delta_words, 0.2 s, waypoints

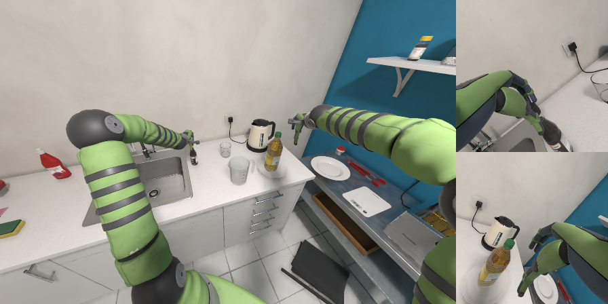R 328 391 632, 8 94 32, 18 -33 93, 78, tips 15 -5 144, 23 88 143, 6 87 144. L -235 564 796, -3 90 44, 6 44 -90, 49, tips 15 -9 146, 23 -72 144, 6 -73 144. Camera 736, 0 62 79, 100 0 0

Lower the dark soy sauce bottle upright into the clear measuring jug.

R away 1 open 1t501500500i500500500m500499500 L left 1 up 1 near 2 tipaway 0 close 14t500493500i500508500m500508500
